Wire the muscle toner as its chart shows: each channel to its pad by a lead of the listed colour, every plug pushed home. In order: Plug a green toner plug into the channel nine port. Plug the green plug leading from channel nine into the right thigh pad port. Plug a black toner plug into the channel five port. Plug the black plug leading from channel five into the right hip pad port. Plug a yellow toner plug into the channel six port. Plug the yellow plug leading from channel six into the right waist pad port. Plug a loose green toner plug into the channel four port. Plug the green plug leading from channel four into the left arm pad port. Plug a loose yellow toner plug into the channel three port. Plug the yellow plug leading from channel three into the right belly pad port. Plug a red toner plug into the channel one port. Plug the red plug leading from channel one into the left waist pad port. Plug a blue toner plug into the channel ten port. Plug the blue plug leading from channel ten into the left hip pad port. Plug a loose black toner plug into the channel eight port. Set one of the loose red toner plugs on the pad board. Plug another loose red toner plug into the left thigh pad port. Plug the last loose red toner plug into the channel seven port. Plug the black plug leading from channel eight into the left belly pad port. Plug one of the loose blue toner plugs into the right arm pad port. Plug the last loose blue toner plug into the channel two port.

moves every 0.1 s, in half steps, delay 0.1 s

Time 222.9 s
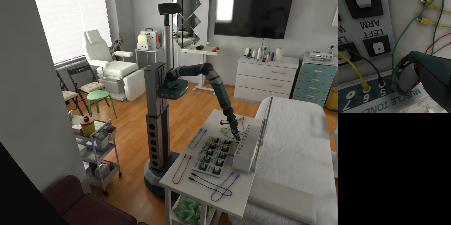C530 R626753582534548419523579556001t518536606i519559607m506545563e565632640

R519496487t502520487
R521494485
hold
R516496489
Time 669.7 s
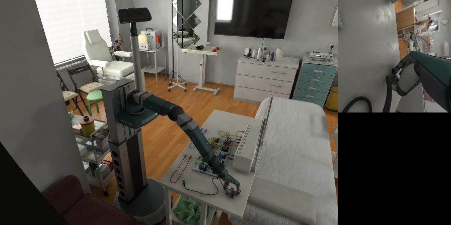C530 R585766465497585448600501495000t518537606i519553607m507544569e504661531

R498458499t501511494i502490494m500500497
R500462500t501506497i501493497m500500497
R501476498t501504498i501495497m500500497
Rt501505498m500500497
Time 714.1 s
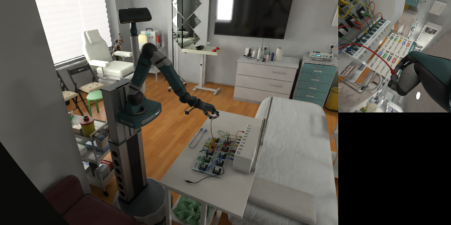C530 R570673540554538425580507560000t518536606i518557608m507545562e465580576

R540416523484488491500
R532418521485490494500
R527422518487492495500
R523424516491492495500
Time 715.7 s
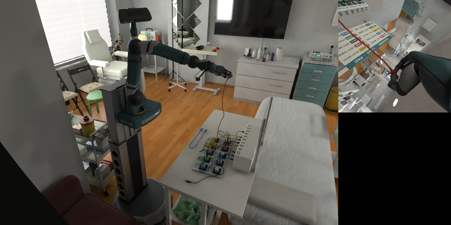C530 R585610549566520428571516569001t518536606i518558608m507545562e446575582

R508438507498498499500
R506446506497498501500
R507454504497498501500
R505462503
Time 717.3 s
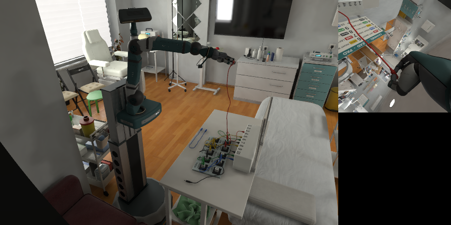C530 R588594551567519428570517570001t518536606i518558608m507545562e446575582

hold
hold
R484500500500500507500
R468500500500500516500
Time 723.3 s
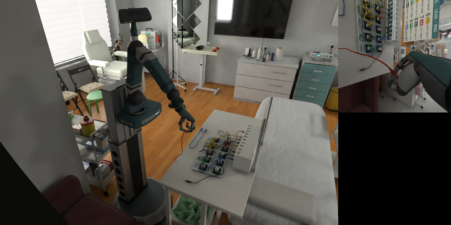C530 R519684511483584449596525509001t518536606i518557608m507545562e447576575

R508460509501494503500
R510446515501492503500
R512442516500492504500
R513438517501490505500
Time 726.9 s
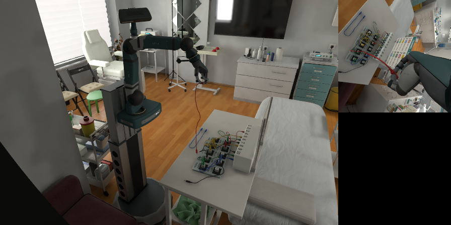C530 R542618536503579439580535549001t518536606i518557608m507545562e437574583

R486474513501500503500
R484482516502498504500
R484496521501496505500
R484508523503496506500
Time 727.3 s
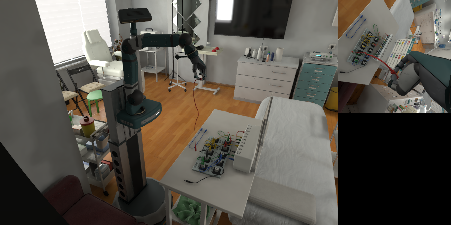C530 R539614539502580439578536551001t518536606i518557608m507545562e435574584

R485514526502496508500
R486516524502494508500
R487516523503496506500
R488514521503496506500
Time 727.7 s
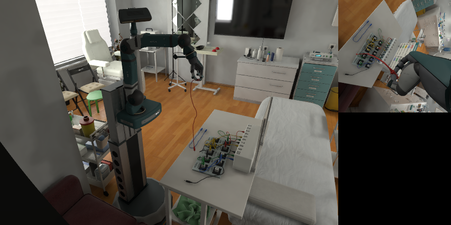C530 R536618544500581441574539554001t518536606i518557608m507545562e433575585

R489512519501496505500
R490510517502496504500
R491508516502498504500
R493506512502498504500
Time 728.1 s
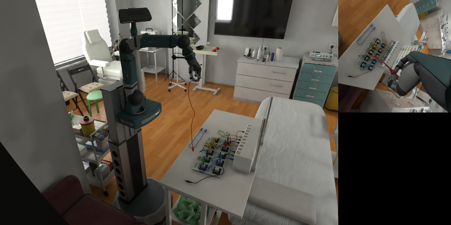C530 R533620548499581442571541556001t518536606i518557608m507545562e431575585

hold
hold
hold
hold
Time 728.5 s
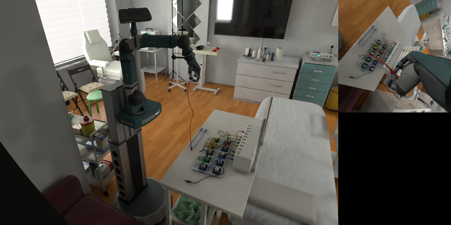C530 R533620549499581442571542557001t518536606i518557608m507545562e431575585

hold
hold
hold
hold
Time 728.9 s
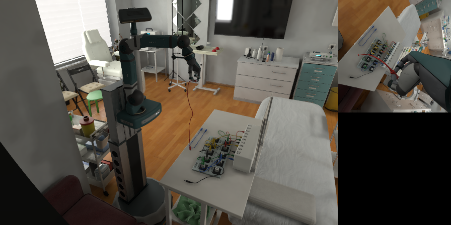C530 R533620549499581442571542557001t518536606i518557608m507545562e431575585

hold
hold
hold
hold
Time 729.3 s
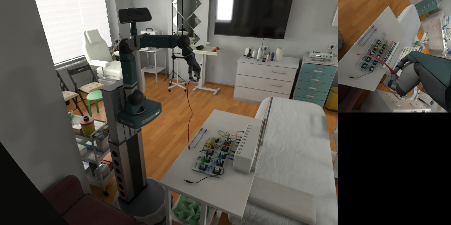C530 R533620549499581442571542557001t518536606i518557608m507545562e431575585

R498516492500502500500
R496530484501504503500
R492536477501506503500
R490536473502508501500
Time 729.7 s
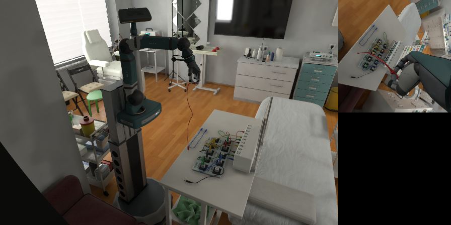C530 R532625546496582442572543555001t518536606i518557608m507545562e432575585

R487534462500512500500
R486528453501518498500
R484526444501520498500
R480524438501522498500t501507497i501493496
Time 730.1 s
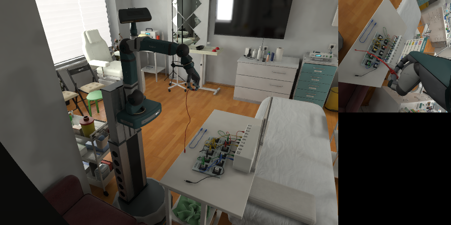C530 R529632537490582444578542547001t518536606i518557608m507545562e433575585

R480526435500522496500t501508496i502492495
R478528434500522496500t501509495i502491494
R477536431499522495500t501511495i502490494
R477542429499524495500t501512494i502489493
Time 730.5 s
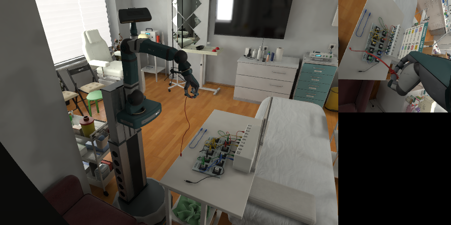C530 R525639524483583446586539533000t518536606i519557607m507545562e435575585

R477546429498524492500i503488493
R476548430498522492500
R476556433496522491500t502512494
R479564437496522491500
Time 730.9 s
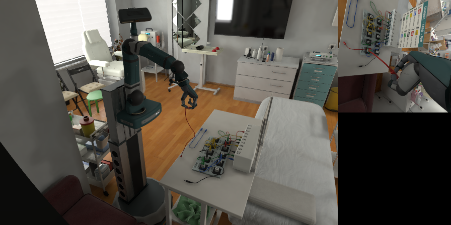C530 R520649510478583449592534517000t518536606i518557607m507545562e438574582

R482572443497522489500
R484576447495522488500
R487580455495518488500
R489582463495516488500
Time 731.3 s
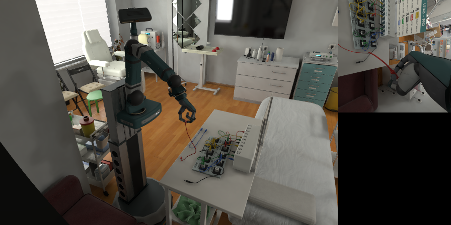C530 R517665499477584451596527501000t518536606i519557607m507545562e444575577

R493584473495514488500
R496584479495512488500
R498582487495512488500
R501578491495510488500
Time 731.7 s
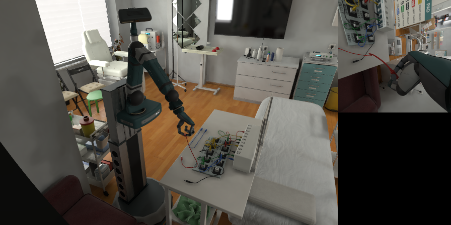C530 R516683494480585451598518491000t518536606i519557607m507545562e450577569

R501566494496506491500
R500548496497504494500
R500526500t501510495i502490494
R499508502499502497500t500507497i501493496
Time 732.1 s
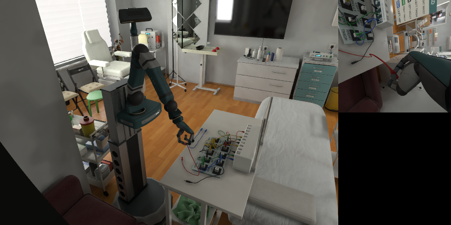C530 R516694493482585450598513487000t518536606i518557607m507545562e456579563

Rt500505498i501495497
R502498501500500500500
R502500501i501494497
hold
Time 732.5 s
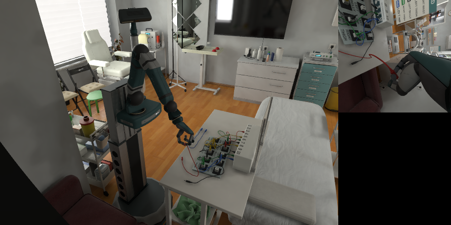C530 R516694493482585450598513487001t518536606i518558608m507545562e456579563

R500500500
hold
R504504498
R517522491503502499500t500504498i501495497
R535542483505504496500i501496498
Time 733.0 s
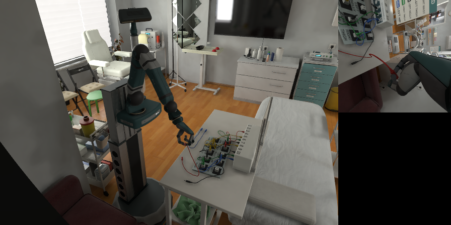C530 R516695492482585450598513487001t518536606i518558608m507545562e458580561

R551562476506506494500t500503499m500500501
R560574472508508493500
R564578473508508493500t501504498
R567578476507508492500
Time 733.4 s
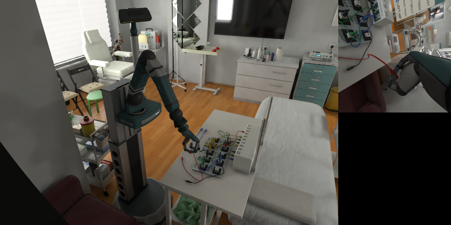C530 R527709487483588456598510482001t518535607i519558608m507545563e471590549

R568576479507506492500t501505497i501495497
R568576479507508492500
R569576480507508492500t500506497i501494497
R570576483507508492500
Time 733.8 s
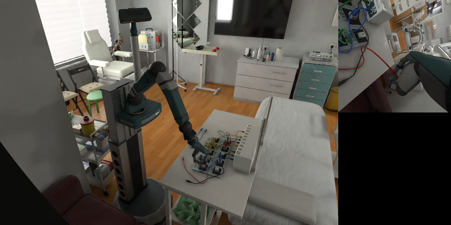C530 R541725482485591462597506477001t518535606i519558607m507545563e484604539

R570576483508508493500m500500499
R570576483508508493500
R571578485507506492500
R573576487507506492500
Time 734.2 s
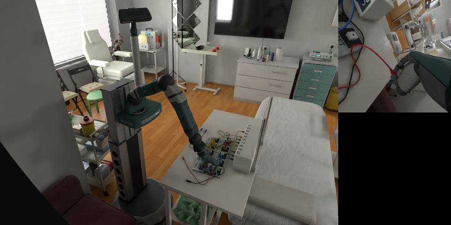C530 R556742478487594469596504472001t518536606i519558608m507545562e495622533

R572576488507508492500
R568574491507508492500
R552568493506504494500
R534560497502502497500
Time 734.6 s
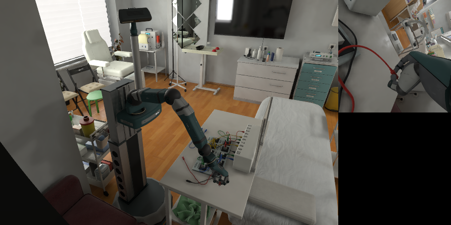C530 R570758475490596475594501467001t518536606i519558608m507545562e502642531

R516548500
R506538501t501504498i501496498
R502522501t500501499i500498499
R499510502t500499500i500501500
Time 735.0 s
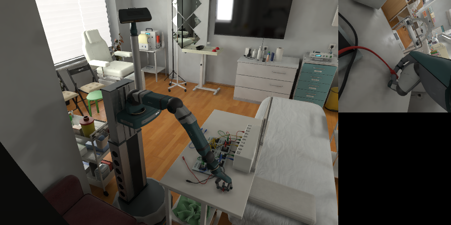C530 R573767475491597476594500467001t518535606i519557607m507545562e503650531

R499508502489488503500t500499500
R501508503478474506500
R501506503468464507500i500501501
R499506502463462508500
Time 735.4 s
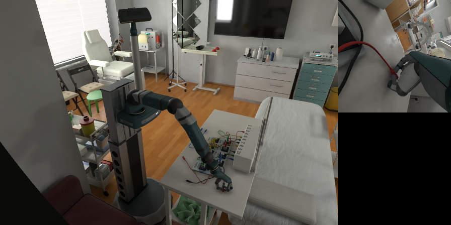C530 R574767475493593464598499478002t518534606i519558607m507545562e504650531

R497508501459464506500
R497508501463470504500t500498501i500503501
R497508501477482503500t500497501i499504501
Ri499504502
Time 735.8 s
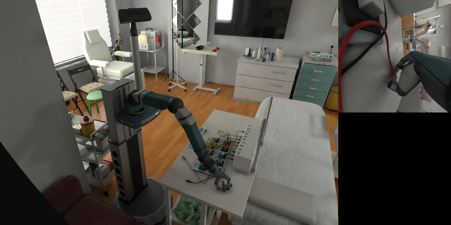C530 R574767474502580440600500502003t518534605i519559606m507545562e504650532

R497508501497498501500
R498506503t501503501i500498502m500498512
Rt500504501i500497502
Ri500496501
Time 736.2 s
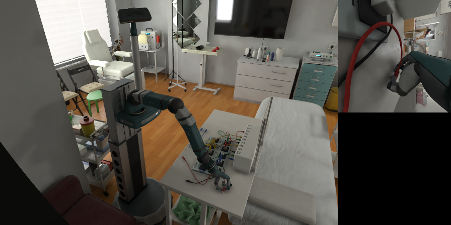C530 R574766475503579438600499504002t517533606i518559607m507543569e505650533

Rt501500500i500500501
Rt501500499i501498499m499501500
Rt501502498i501497498m500500497
Rt501504498i501495498
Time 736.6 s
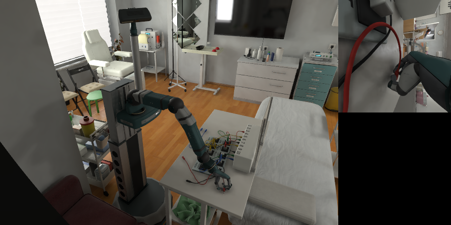C530 R575766475503579438600499504001t518535606i519558607m506544573e505650533

R495508501m500500497
R496504500t500504499i500496499m500500497
R496490500m500500497
R498474499t500503499i500497499m500500497
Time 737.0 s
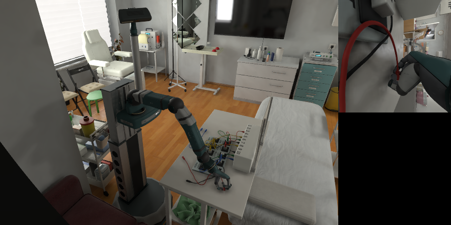C530 R574767475503579439600500504000t518538605i519555606m506543569e505649533

R500460500i500498500m500500497
R498460499t500501500m500500497
R498474499t500501500m500500497
Rt500502500i500498500m500501498
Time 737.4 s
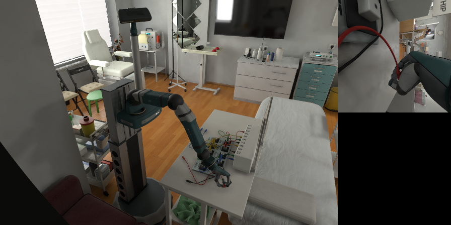C530 R574759475503579438600500504000t518539605i519553606m507544565e504643533

Rt500501500i500499500
Rm500501501
Ri500499500m500500502
hold
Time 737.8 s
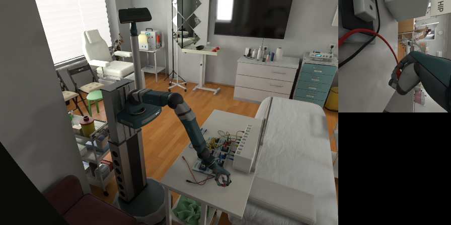C530 R574759475503579439600500504000t518540605i519553607m507545564e504643533

R500502500t500501500m500500502
R500518500
R500532500m500500501
R500538500
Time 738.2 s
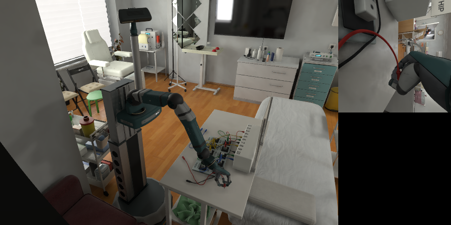C530 R574761475502579439600500504000t518540605i519553607m507544566e504646533

R500534500
R500522500500500500500t500498500i500502500m500500502
Rt500494501i499507501m500501504
Rt500491503i499511501m500499507
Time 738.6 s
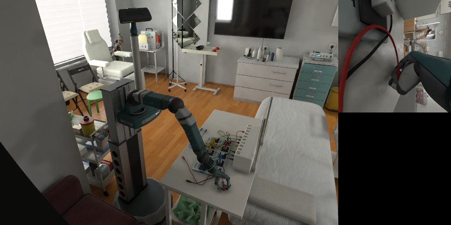C530 R574767475502579439600500504000t518539605i519553606m507544567e504650532

Rt500492501i499511501
Rt500493501i499509501m499499505
Rt500494501i499506500m499500504
Rt500496501m500500503
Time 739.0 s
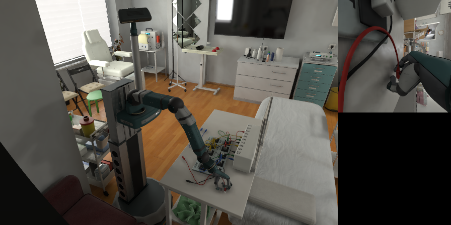C530 R574767475503579439600500504008t517530606i518564607m506543573e505650533

Ri499503501m500500501
Rt501500500i500499500m500500499
Rt501504499i501496499m500500497
Rt501506498i501494498m500500497
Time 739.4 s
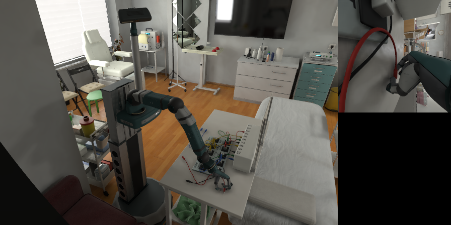C530 R574767475503579439600500504011t517529606i517566607m506543574e505650533

Rm500500497
Rm500500497
Ri500498500m500500497
Rm500500497
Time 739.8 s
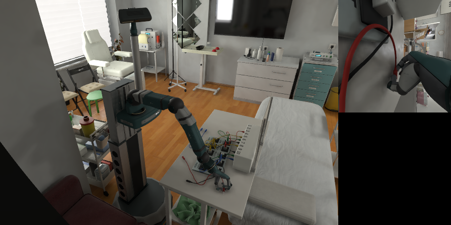C530 R574767475502579439600500504003t518534604i518561605m506543570e505650532

Rt500501501i500499501m500500497
Rt500500501m500500497
Ri500500501m500501498
R500502500m500501500
